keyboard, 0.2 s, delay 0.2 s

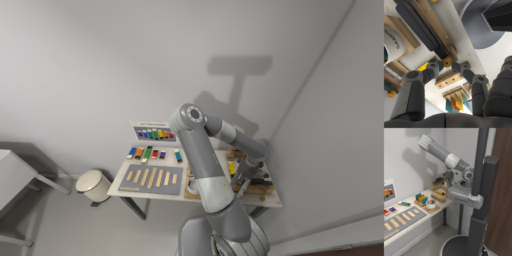R 315 769 380, 0 100 0, -65 0 -76, 16, tips 0 -21 177, 30 125 157, 0 18 178, -30 124 157. Base. Camera 923, 0 67 74, 100 0 0

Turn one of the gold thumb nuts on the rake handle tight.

> d1 w1 q26 x1
